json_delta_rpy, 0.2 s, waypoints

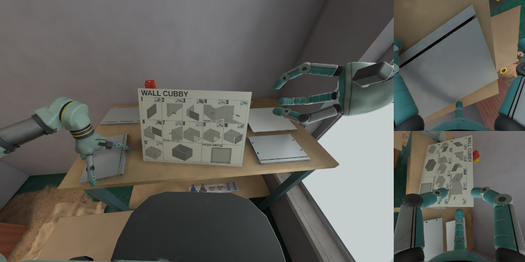R 381 -192 1134, 50 72 -48, 86 -34 38, 50, tips 0 -33 146, 29 17 147, -29 17 147. L 386 393 819, -18 -5 -98, -94 -28 18, 142, tips 0 103 132, 89 -52 133, -89 -52 133. Base. Head 1 45. Camera 106 2 1299, 71 2 -71, 2 -100 0

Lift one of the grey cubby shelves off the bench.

{"right": {"position": {"x": 0.1, "y": 0.7, "z": 0.1}, "thumb": {"thumb_x": 0.0, "thumb_y": 0.6, "thumb_z": -0.6}, "index": {"index_x": -0.3, "index_y": 0.4, "index_z": 0.1}, "middle": {"middle_x": 0.3, "middle_y": 0.4, "middle_z": 0.1}}, "left": {"position": {"x": 0.1, "y": 0.0, "z": -1.7}, "rotation": {"roll": 0.0, "pitch": -0.2, "yaw": 0.8}, "thumb": {"thumb_x": 0.0, "thumb_y": -0.5, "thumb_z": 1.0}, "index": {"index_x": -0.4, "index_y": 0.4, "index_z": 0.3}, "middle": {"middle_x": 0.1, "middle_y": 0.2, "middle_z": 0.4}}}
